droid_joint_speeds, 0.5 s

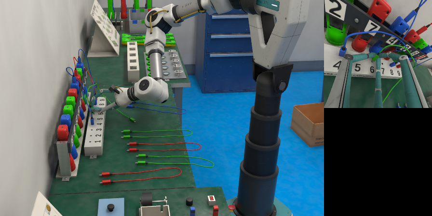R joints 56 51 -109 103 -1 -93 -147, 591 -412 69, 61 -66 -45, -68 -72 15, 6, tips 0 -14 199, 7 3 198, -5 4 198. Torso joints 448. Base. Camera 1040 1111 863, -41 -79 -45, -89 46 0

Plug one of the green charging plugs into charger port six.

[0.02, 0.04, 0.04, 0.09, 0.11, 0.03, -0.05, 0.88, 0.000, 0.002, -0.001, -0.001, -0.001, 0.000, 0.003, -0.002, -0.002, 0.000, 0.000, 0.000, 0.000]
